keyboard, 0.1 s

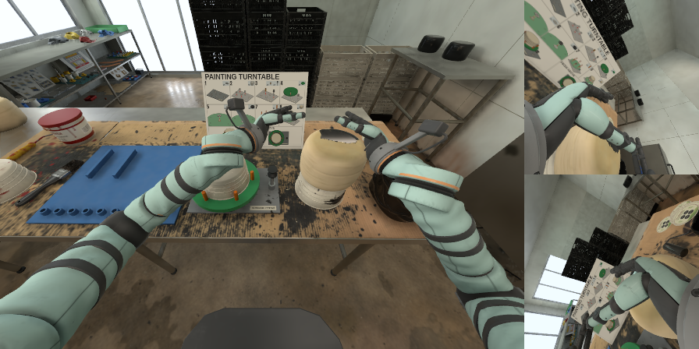R 185 209 362, -73 -20 65, 56 36 74, 81, tips 12 -9 104, 20 86 105, 5 88 105. L 74 210 389, 95 -19 23, 15 -36 -92, 81, tips 13 10 104, 19 -85 106, 5 -88 105. Base. Head 0 40. Camera 1362, 0 74 67, 100 0 0

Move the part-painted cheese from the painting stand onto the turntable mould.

L> x1 B -1 -16 0.0
